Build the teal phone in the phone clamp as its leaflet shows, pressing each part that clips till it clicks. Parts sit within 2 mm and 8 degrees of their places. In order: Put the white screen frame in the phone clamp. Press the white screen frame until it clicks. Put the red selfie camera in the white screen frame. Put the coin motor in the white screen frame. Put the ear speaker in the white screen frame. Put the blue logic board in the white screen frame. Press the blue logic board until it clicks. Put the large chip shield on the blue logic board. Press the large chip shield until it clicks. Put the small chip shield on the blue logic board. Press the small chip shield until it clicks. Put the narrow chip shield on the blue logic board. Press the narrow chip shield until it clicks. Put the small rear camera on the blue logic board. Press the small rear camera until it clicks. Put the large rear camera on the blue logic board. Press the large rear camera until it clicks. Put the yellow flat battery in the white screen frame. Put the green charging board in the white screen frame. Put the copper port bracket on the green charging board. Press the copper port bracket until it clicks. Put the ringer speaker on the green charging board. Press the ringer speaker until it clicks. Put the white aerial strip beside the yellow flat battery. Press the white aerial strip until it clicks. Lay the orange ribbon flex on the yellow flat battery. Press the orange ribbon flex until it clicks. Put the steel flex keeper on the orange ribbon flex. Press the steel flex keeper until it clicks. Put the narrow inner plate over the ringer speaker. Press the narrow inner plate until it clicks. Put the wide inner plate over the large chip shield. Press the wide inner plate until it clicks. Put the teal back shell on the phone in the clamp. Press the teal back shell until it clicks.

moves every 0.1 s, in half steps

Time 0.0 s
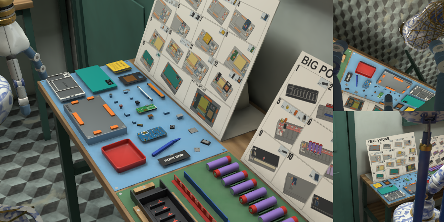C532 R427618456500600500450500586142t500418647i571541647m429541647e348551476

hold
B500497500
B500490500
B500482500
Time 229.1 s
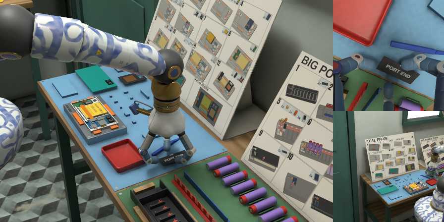C532 R504676474500600500587500550046t500469633i527515633m473516633e436581444

R501514503
R500508500
R500506500
hold
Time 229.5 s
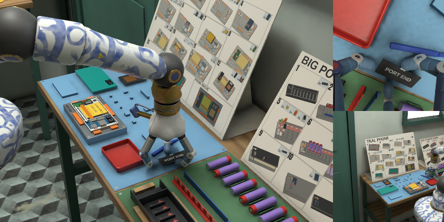C532 R504678474500600500587500550046t500469633i527515633m473516633e436582444

hold
Rt500501500i497499500m502499500
Rt500504500i495498500m504498500
hold
Rt500503500i496497500m504498500
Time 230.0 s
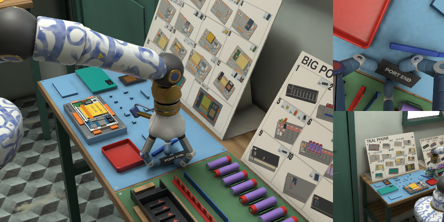C532 R504678474500600500587500550039t500472633i523514633m476514632e436582444

Rt500505500i496497500m504497500
Rt500505500i496497500m504497500
Ri496498500m504497500
Rt500503500i495498500m504498500
Rt500500499i498499499m502499499
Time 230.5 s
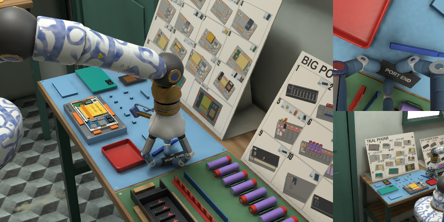C532 R504678474500600500587500550029t500477633i519511633m480511633e436582444

Rt500502498i495498497m505498497
hold
hold
R500492500
R497482503
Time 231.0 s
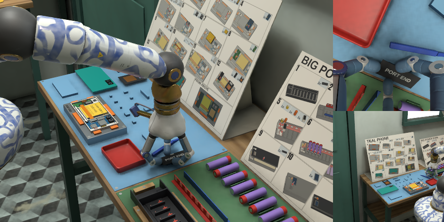C532 R504676474500600500587499550029t500477632i519510633m480511633e436582444

R482464515
R466450531
R444462553
R425482569
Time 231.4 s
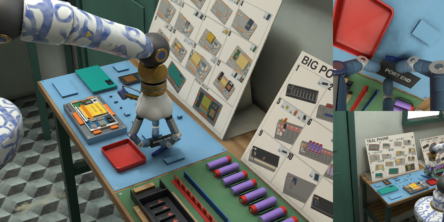C532 R495669483501600500587499550029t500477632i519510633m480511633e431573445

R416492577502498501500
R414494578
R416496577
R416498579
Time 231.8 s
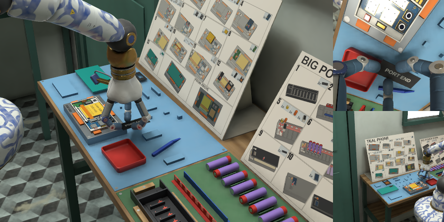C532 R476668500501600500586499551029t500477632i519510633m480511633e426563451

R416498579e488464542
R416500579e488466547
R415502581501498503500e492472548
R416504579
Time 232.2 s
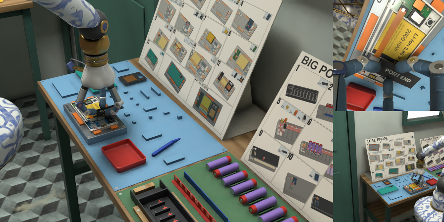C532 R457668516501600500586499551029t500477632i519510633m480511633e423556461

R416506577502498501500
R422504573
R441500556
R462498538
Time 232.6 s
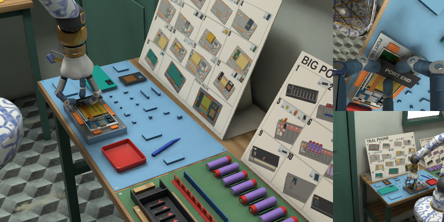C532 R442669530501600500586499552029t500477632i519510633m480511633e422551472

R480498521
hold
hold
hold
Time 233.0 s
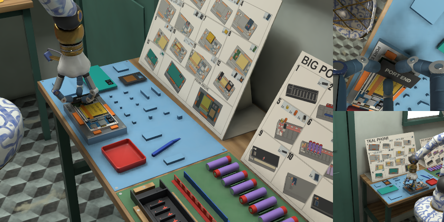C532 R441669531501600501586499552029t500477632i519510633m480511633e422551474

R499508496
R498516493499502502500
R499514496
R500508500
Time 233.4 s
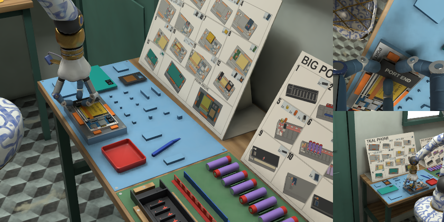C532 R440671530500600500586500551028t500477632i519510633m480511632e423552474

R500504500
R500504500t500501499i496499498m504499498
Rt500501500i499499500m501500500
Rt500499500i501500500m500501500
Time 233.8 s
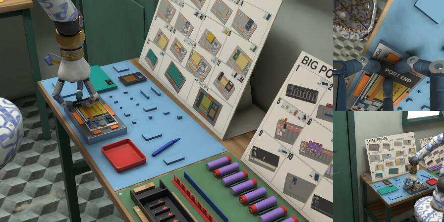C532 R440672531500600500586500551028t500477633i519510632m480510632e424552474

Ri501501500m499501500
Rt500497500i502502500m498502500
Rt500497500i503502500m497502500
Rt500495500i507504501m495503501
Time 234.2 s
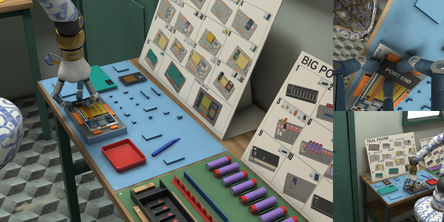C532 R440672530500600500586500551034t500474633i521511632m478512632e424553475

Rt500497500i506504500
Ri503502500m497502500
Rm499501500
hold
R500496500
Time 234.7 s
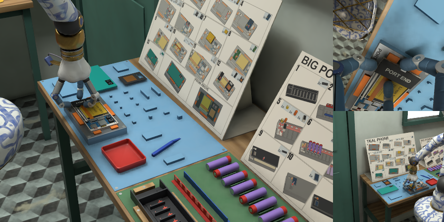C532 R440672531500600500586500551042t500471633i526514633m475514633e424553475

R500490500
R500486500
R500482500
R500488500
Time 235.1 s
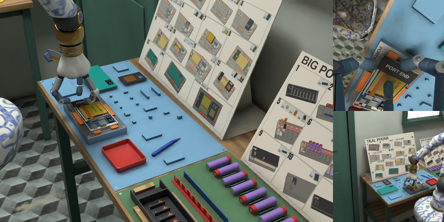C532 R440669530500600500586500551042t500471633i526514633m475514633e422551473

hold
hold
R507502504499502502500t500504500i497499500m503499500
R513506506499504502500t500509500i493496500m507496500
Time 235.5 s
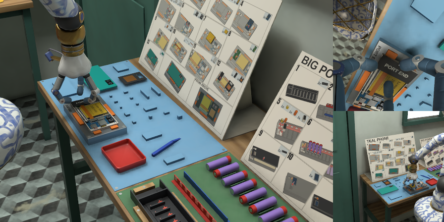C532 R441669531499600500586501550040t500472633i525514633m476514633e423552473

R516508508500504500500t500512500i489494500m510494500
R514506507500504500500t500510500i490494500m510494500
R511504506500504500500t500499499i497498498m503498498
R509504505500504500500t500506495i489494492m511494492
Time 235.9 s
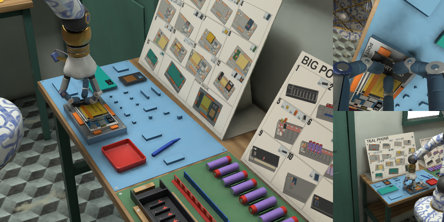C532 R444670532499600500588501548018t500483632i515508632m485508632e426554475

R507502504t500501500i498499500m502499500
R503500503500502500500t500502502
R500504500t500501501i498499501m502499501
R500508500t500509494i488493491m512493491
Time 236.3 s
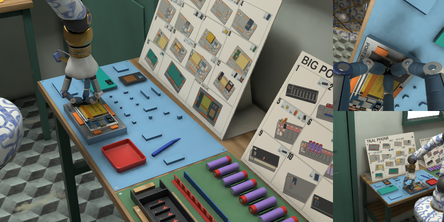C532 R445671533499600500589501546009t500486632i510506631m490506631e427554475

Rt500501500i501501501m499501501
hold
R500500500501492498500
R500500500500486500500t500498502m497502502
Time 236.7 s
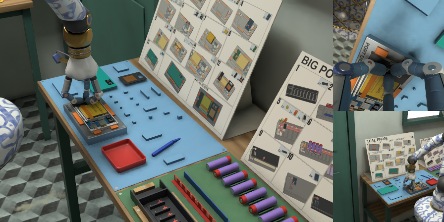C532 R445672533499600500587501550009t500487631i511507631m489506631e427555475

R500500500500490500500t500498502i502501502m497501502
Rt500498502i502501502m497501502
Rm497502502
Rt500498502i502501502
hold
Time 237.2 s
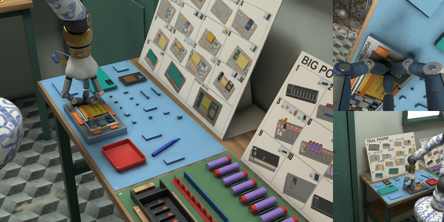C532 R445671533499600500585501552012t500486632i512507632m488507632e427555475

R500502500500496500500t500497501i503501501
R500502500500494500500
hold
hold
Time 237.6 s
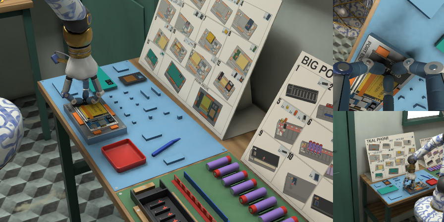C532 R445671533499600500584500554014t500485632i513507632m487507632e427555475

R501502498500496500500
Rm498501502
hold
R500502500500498500500
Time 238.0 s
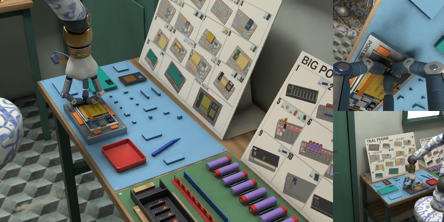C532 R445671533499600500583500556014t500485632i513507632m487507633e427555474

Rt500500502i500501502
hold
R500504500t500500501i500501501
R500508500
R500514500m499501501
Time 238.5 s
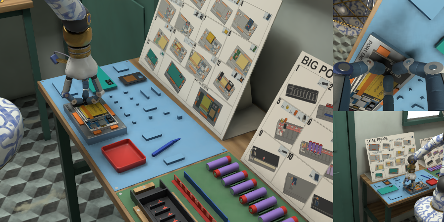C532 R445671533500600500582500557014t500485633i513508633m487507633e428555474

R500518500i500500501
R503520499t500500501
Rt500500501i500500501m500501501
Rt500503499i496498498m504498498
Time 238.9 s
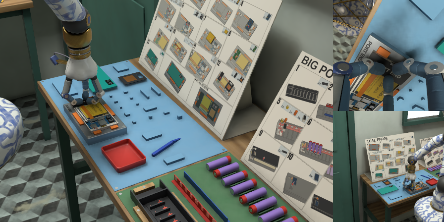C532 R445672533500600500582500557014t500485631i513508632m487507631e428556475

Rt500506497i492495495m508496495
Rt500508496i488493493m512493493
R500510500i490495494
R500496500t500503500i494497498m506497498
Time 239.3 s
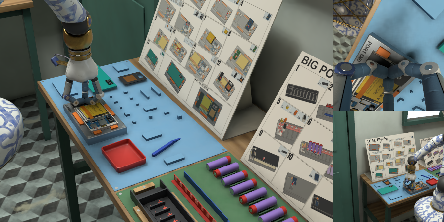C532 R445673533500600500582500557000t500491628i506502627m493504628e428556475

R500484500t500502501i496499499m504498499
R500474500t500499501i500501500m501500500
R501476503t500496502i503503502m497502502
R511486518499502502500t500488504i511507504m489506504
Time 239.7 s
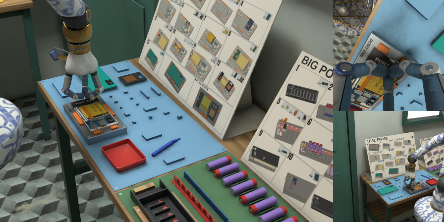C532 R445669533500600500582500557002t500490630i507504629m493504629e426554473

R522498535t500483504i516510504m484509503
R537498559500504500500t500482503i518511503m482510503
R549494578t500484505i517510508m483510508
R555496587501504498500t500488507i513508509m487508509
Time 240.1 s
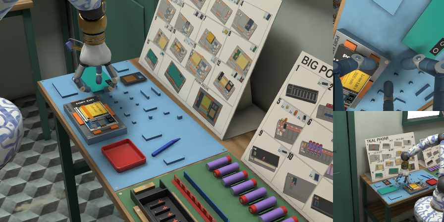C532 R453667546499600500584501555045t500469635i526515635m474515635e434560481

R555498587501504498500t500493506
R555500587501504498500
R555504587501504498500
R554506584501504498500t500499500
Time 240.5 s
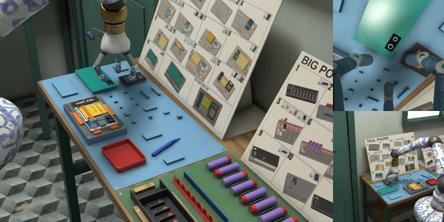C532 R466668567498600499586502552061t500462641i534520641m466520641e443571495

R550508581501504496500t500499499
R541516560501504496500t500498500e524554546
R528522541t500499501
R514516520
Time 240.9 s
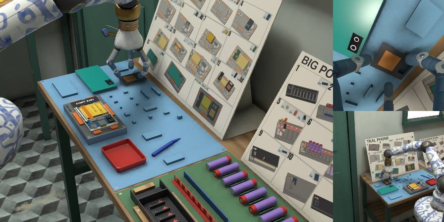C532 R474671579499600499587501550063t500460641i534520641m466520641e448582507

hold
R500500500
hold
hold
R502508501503500499500
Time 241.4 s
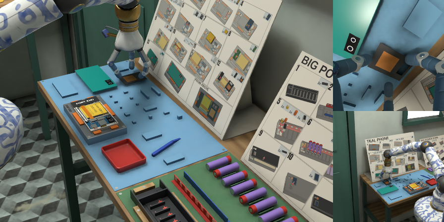C532 R474672579500600500587500550063t500460642i534520641m466520641e448583507

R504516501
R502518501501500498500
R500514500
R500510500
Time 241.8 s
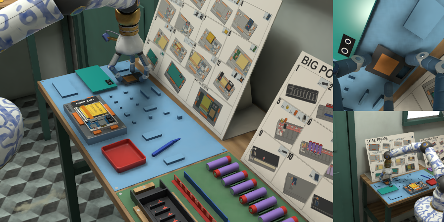C532 R475675580501600501587499550063t500460642i534520641m466520641e449584507

R500506500t500502498i498498497m502499497
R500504500i497498496m504498494
R502504501t500500499i500500501m504497494
Rt500503500i497499501m502499501
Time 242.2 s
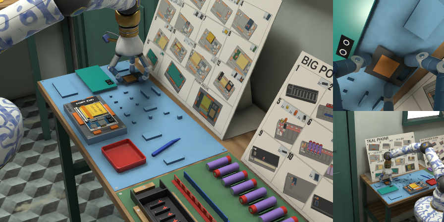C532 R475676580501600501587499550059t500461640i533518639m468518637e449585508

R500502500t500505499i494497500m504497502
hold
Rt500506498i494497498m505497499
Ri493497497m506497498
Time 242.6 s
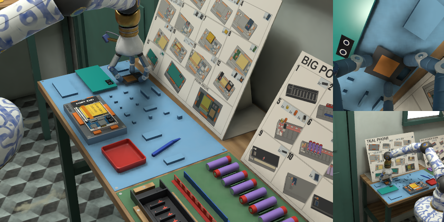C532 R475676580501600501587499550057t500463639i532518640m468518640e449585508

Rt500505498i493496497m507496497
Rt500505499i492496497m508496497
R501496498t500504499
R499484496i493496497m507497497
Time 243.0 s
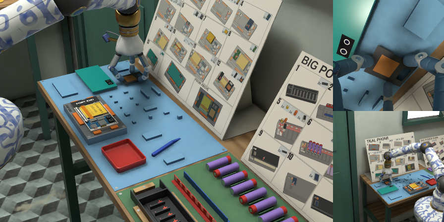C532 R475676580501600501587499550055t500465639i532517639m468517639e449584508

R495462479i493497497
R490448456
R484460425t500504498i494497498m506498498
R478480397
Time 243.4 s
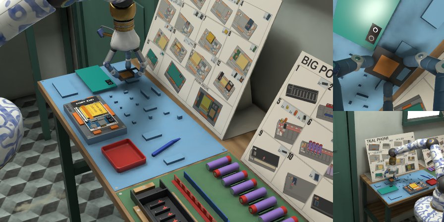C532 R472667567502600501587498550055t500465639i532517639m468517639e446576498

R476490386
R476494386
R476496386
R474498385t500503499
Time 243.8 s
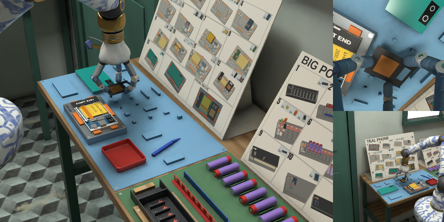C532 R467666542502600501587498550055t500465639i532517639m468517639e439566478

R474502385499502502500i494498498
R475506388
R475506388
R477506395
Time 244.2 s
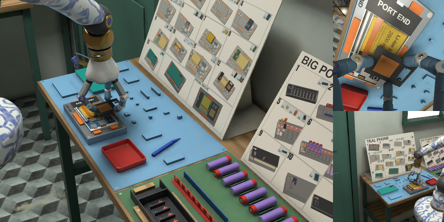C532 R462667520502600502587498549055t500465639i532517639m468517639e427559460

R482502418499500502500
R489498447
R494498475
hold
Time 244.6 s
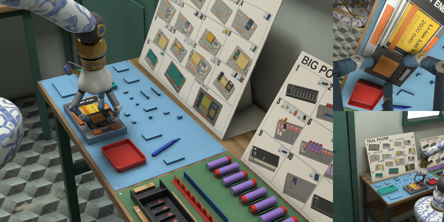C532 R459667507501600502587498549055t500465639i532517639m468517639e420557453

hold
hold
R500506500497498503500
R498512499496498505500
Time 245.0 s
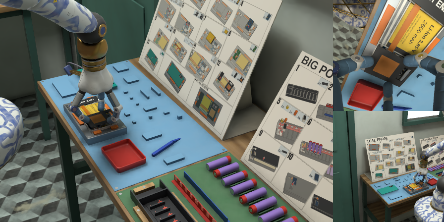C532 R459668507499600500587500550055t500465639i532517639m468517639e421558453

R497512501497498503500
R497506501
R500504500
hold
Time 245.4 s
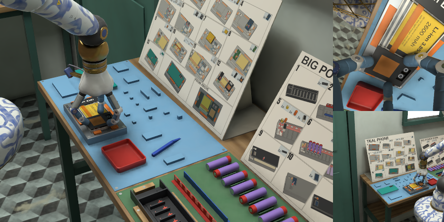C532 R458669508499600499586502550055t500465639i532517639m468517639e422559454

Rt500502500i496499499m504499499
R500500500t500498502i500501502m500501502
Rt500496502i503502503m497503503
Ri503503503m497503503
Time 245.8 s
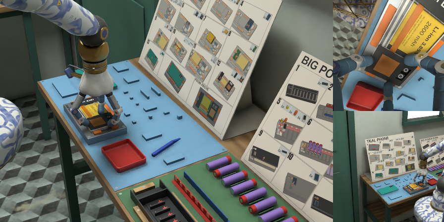C532 R458669508499600499586502550060t500462641i533519641m467519641e423559454

Rt500498501i503502502
Rt500499501i502501502m498501502
R500496500t500499502i502501502m498501502
R500492500t500497503
R500486500t500498502
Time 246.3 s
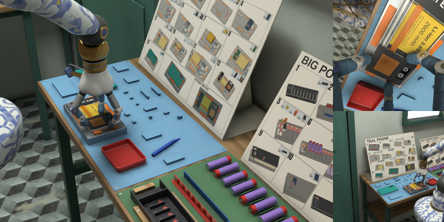C532 R458669508499600499586502550066t500460643i536521643m464521643e422559454

R500482500501500498500
R498488499
hold
hold
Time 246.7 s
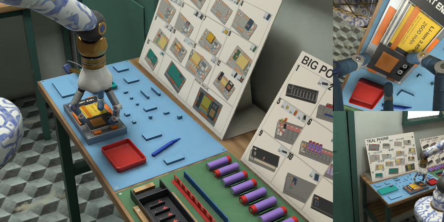C532 R458666507500600499586501550068t500458644i536521644m464521644e420557453

R502504501t500502498i497499497m503499497
R504508501t500506493i492496490m508496490
R503510503t500512489i490494490m510494490
R501508503t500511491i490494493m509494493
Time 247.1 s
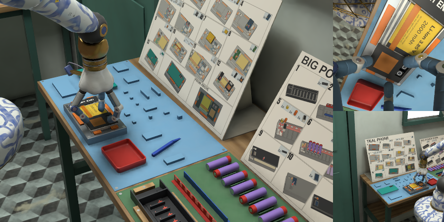C532 R459668508499600499586501550055t500463639i530518637m470518637e422558454

R502508501t500507495i491495497m508495497
R502508501t500503499i494497499
R502508501t500503499
R502506501t500502501m501500500
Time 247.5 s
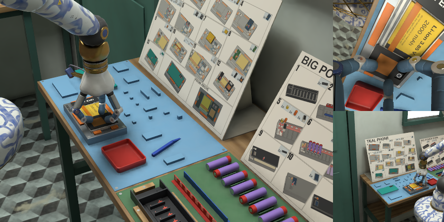C532 R459670508499600499586501550034t500473633i521512633m479512633e423559454

R500504500t500500499i493495496m508496496
R500504500t500503500i500499500m501500500
Rt500505498i496497498m504497498
R502502501t500503501i503502502m497501502
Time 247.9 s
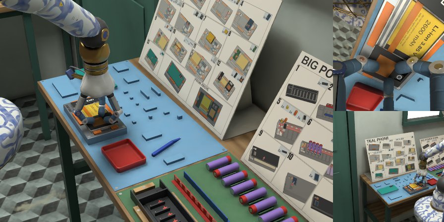C532 R459671508499600499586501550027t500475632i518510631m483510631e424559454

R500504500t500501500
R500506500i503502501
R500504500
Rm499501500
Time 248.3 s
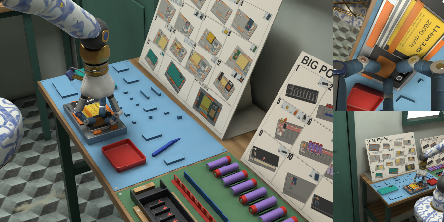C532 R459671508499600500586501550028t500478632i519511632m481511632e424560454

R500502500500498500500
R500502500500494500500i501501501
Rt500499501
Rm499502501
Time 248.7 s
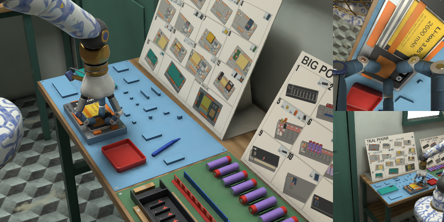C532 R459671508500600500585501553029t500477632i519511632m480511632e424560454

hold
Rm499502502
Rt500499501i502501502
R500506500
R500510500m498501502
R500514500
R500516500
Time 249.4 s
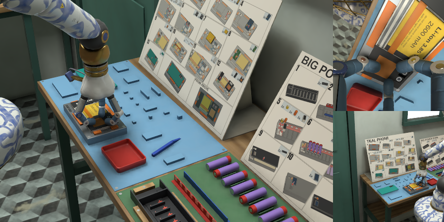C532 R459672508500600500585500553029t500477632i520511632m481511632e425560454

R500516500
Rt500499502i502502503
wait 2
R500502500
R500490500t500495503i506504504m494504503
R500482500t500494502i507505503m493504503
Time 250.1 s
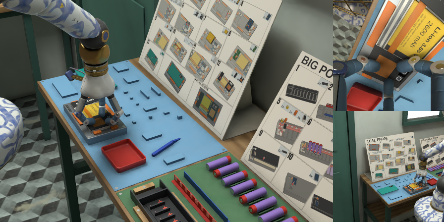C532 R459671508500600500585501553031t500476633i520512633m480512633e424560454

R500476500t500497500i504503500m496502500
R500474500t500500498i500500498m500500498
R500474500m502499498
R500484500i499499499
